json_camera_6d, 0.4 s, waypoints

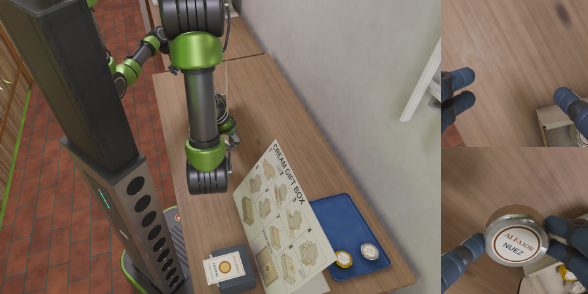R 9 -12 1245, -4 54 84, -95 -29 14, 49, tips 0 -32 145, 12 33 146, -12 33 147. L -166 -345 1515, 10 36 93, 95 24 -20, 69, tips 0 44 145, 12 -43 147, -12 -42 147. Base. Camera 1052, -4 -67 -74
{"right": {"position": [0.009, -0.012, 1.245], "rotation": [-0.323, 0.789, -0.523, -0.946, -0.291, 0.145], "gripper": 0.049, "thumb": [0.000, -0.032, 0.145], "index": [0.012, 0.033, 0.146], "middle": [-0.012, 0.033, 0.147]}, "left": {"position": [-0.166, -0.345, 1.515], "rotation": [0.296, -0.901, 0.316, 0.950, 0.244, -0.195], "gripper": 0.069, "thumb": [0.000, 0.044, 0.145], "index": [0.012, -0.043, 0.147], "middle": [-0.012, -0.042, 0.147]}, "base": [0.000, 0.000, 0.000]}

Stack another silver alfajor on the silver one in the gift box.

{"right": {"position": [-0.074, -0.073, 1.288], "rotation": [-0.027, 0.842, -0.539, -0.995, -0.075, -0.068], "gripper": 0.034, "thumb": [0.000, -0.022, 0.143], "index": [0.012, 0.025, 0.145], "middle": [-0.012, 0.025, 0.145]}, "left": {"position": [-0.166, -0.344, 1.515], "rotation": [0.297, -0.901, 0.317, 0.950, 0.244, -0.195], "gripper": 0.070, "thumb": [0.000, 0.044, 0.145], "index": [0.012, -0.044, 0.147], "middle": [-0.012, -0.044, 0.147]}, "base": [0.000, 0.000, 0.000]}
